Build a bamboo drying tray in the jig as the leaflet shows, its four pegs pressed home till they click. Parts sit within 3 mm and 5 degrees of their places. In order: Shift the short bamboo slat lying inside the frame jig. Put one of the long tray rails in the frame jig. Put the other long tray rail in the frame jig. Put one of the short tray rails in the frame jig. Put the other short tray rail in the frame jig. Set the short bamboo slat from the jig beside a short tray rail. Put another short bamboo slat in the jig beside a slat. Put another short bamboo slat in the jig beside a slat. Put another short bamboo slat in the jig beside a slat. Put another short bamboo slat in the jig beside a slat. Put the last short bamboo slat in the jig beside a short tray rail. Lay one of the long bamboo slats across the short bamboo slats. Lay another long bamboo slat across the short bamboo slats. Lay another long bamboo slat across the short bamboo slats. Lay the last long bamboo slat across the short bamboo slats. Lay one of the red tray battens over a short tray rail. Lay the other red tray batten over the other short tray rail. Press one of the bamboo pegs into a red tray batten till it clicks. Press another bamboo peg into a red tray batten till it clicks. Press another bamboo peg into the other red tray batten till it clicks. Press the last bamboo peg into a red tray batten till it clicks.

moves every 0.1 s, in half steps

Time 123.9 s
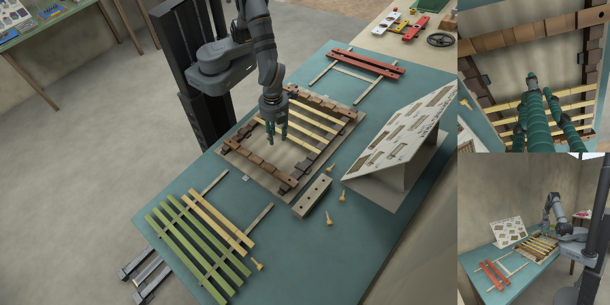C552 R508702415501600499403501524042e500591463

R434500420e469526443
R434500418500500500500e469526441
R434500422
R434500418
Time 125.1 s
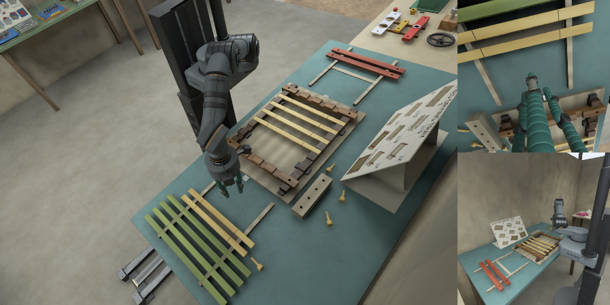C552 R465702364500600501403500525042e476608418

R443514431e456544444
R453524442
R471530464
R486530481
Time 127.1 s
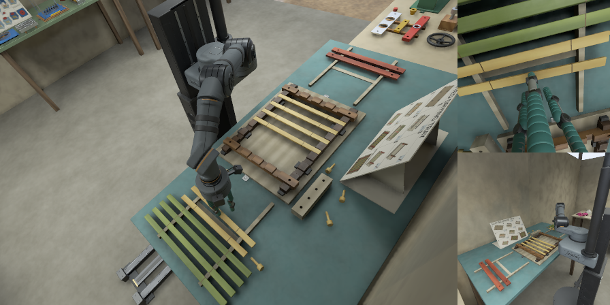C552 R456712352499600499403499526042e469619408

R495492494
R485492485
R483496483
R485496485
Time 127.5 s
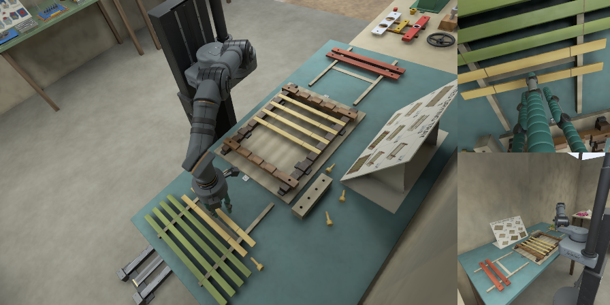C552 R454710350499600500403499526042e466620405

hold
R498498498
hold
hold
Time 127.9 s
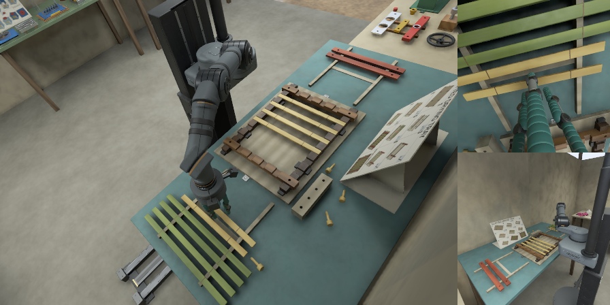C552 R453710349499600500403499526042e465620404

R502508500498502500500
R502514502498504500500
R502516502
R502516500
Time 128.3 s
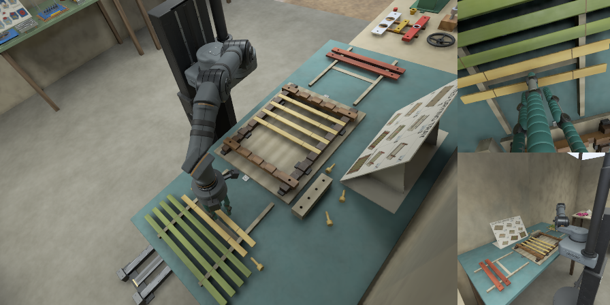C552 R453713349500600499404500528042e466621405

R500510500
hold
R500500500
hold
R500500500500500500478
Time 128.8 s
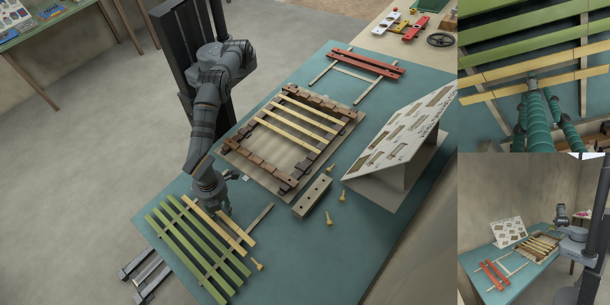C552 R453714349499600499404500528042e466622405

R500500500
hold
hold
hold
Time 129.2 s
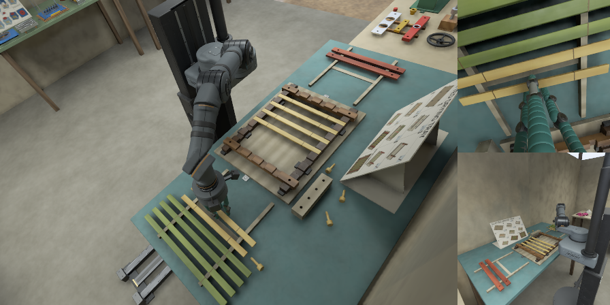C552 R453714349500600499404500528031e466622405

hold
hold
hold
R500498500
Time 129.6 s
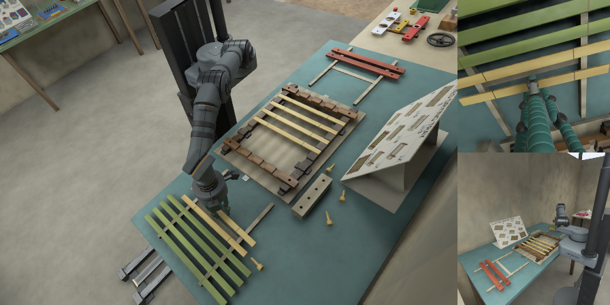C552 R453714349500600499404500528030e466622405

R500488500
R500474500
R504466504
R511464513
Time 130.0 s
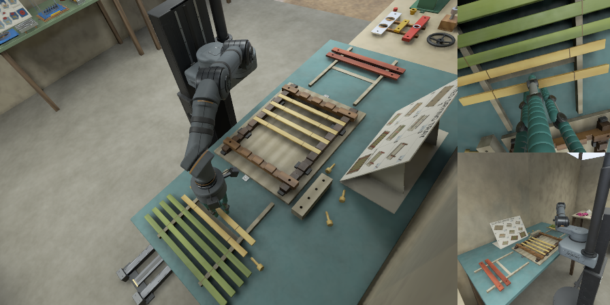C552 R453709350500600499404500528030e466619406

R527464534
R545466558e540462551
R558478573
R564492579504498500500
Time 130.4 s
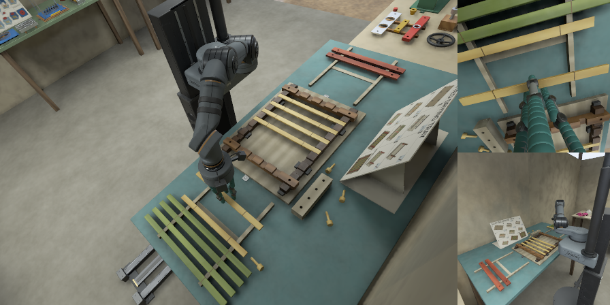C552 R462702361500600498404501527030e474610417

R564498579504498500500
R564500579
R565500584
R566500582502498500500
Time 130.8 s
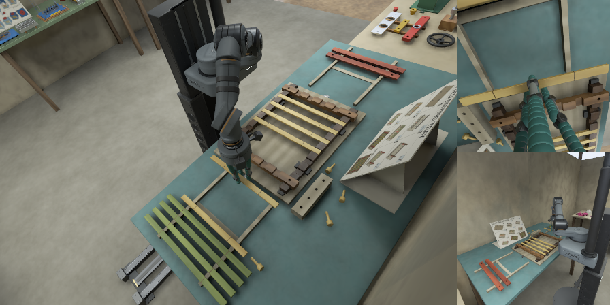C552 R477702378500600498404500527030e484602432

R564500579
R564500579504498500500
R564500579
R564500579e533482563
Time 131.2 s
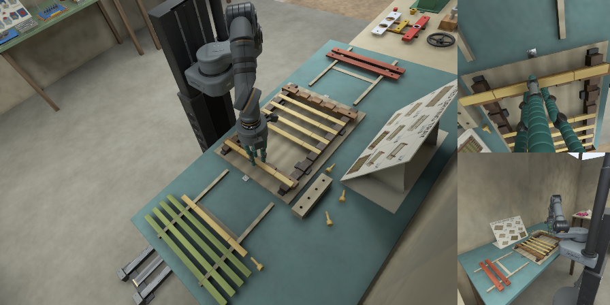C552 R491702396500600499403500525030e492596446

R562500579502498500500e529488565
R560500577e527486560
R555504569e526484548
R549510560
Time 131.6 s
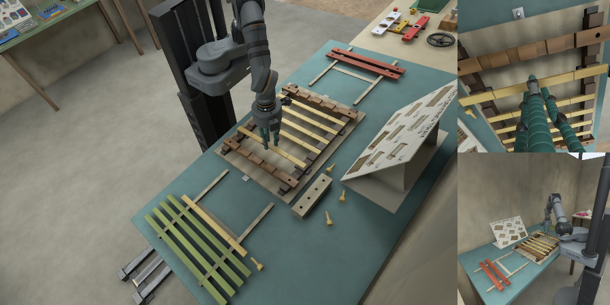C552 R504703413500600499403500524030e498593459

R537514543
R520516528
R509512511
hold
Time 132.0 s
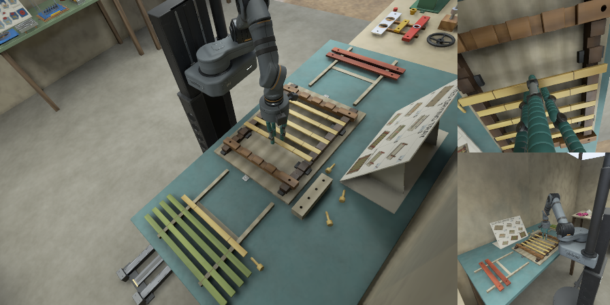C552 R510706420500600500403500524030e501593463

R500500500
hold
hold
hold
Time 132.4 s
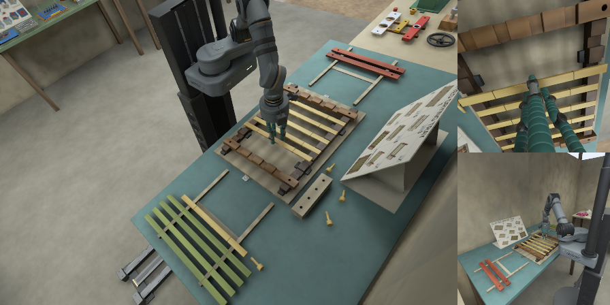C552 R510706420500600500403500524030e501593463

R502506500
R502510498500498502500
R500512498
R500512500500500502500
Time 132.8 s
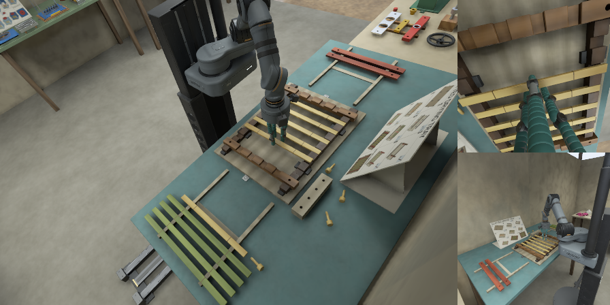C552 R510707419499600500403499523030e501594462

R500512502
R500512500
R500510500
R500504500500500500510
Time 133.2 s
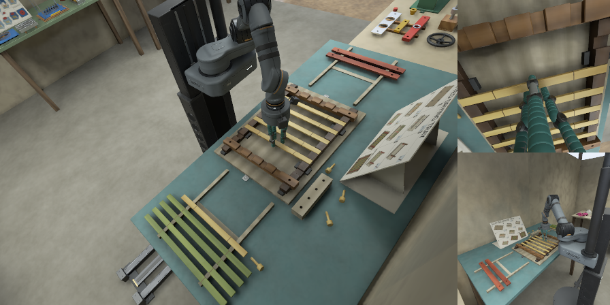C552 R510710419499600500403499524030e502596461

R500502500500500500509
hold
hold
hold
hold
